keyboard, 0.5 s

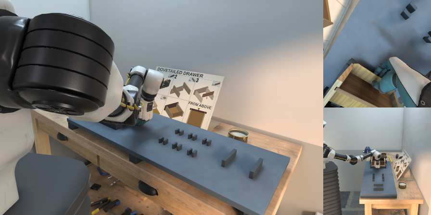R -104 374 949, -67 51 53, 39 86 -34, 12, tips 14 33 125, 21 59 126, 3 60 126, -13 61 122, -27 63 109. Base. Camera 462, 1 32 95, 100 -4 0

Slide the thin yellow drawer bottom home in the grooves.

> d20 s17 thumb 0 1 0 index 0 2 0 little 0 -1 0
